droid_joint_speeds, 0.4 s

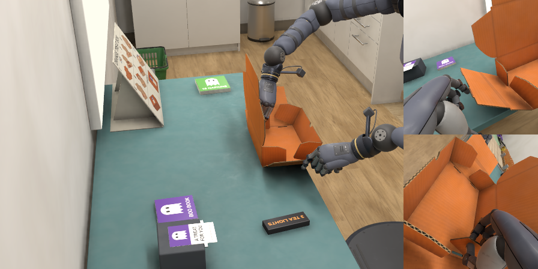R joints 61 45 -83 92 82 -39 -43, 560 -137 44, 25 -5 -97, 19 98 0, 0, tips 18 38 106, 19 52 108, 7 45 63, -10 43 56, -22 42 51. L joints 10 69 -43 123 19 -29 75, 458 223 72, 17 -43 -89, -98 3 -20, 57, tips 15 2 125, 15 -96 125, 6 -44 74, -10 -40 66, -21 -39 59. Torso joints 746. Base. Camera 875 1506 952, -5 -87 -50, -100 8 -4

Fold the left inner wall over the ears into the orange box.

[0.01, 0.00, 0.00, 0.01, 0.00, -0.01, 0.01, 0.99, 0.000, 0.000, 0.000, 0.000, 0.000, 0.000, 0.000, 0.000, 0.000, 0.000, 0.000, 0.000, 0.000, 0.000, 0.000, 0.34, -0.35, -0.07, 0.33, 0.07, -0.73, -0.06, 0.41, 0.000, 0.000, 0.000, 0.000, 0.000, 0.000, 0.000, 0.000, 0.000, 0.000, 0.000, 0.000, 0.000, 0.000, 0.000, -0.004, 0.000, 0.000, 0.000]
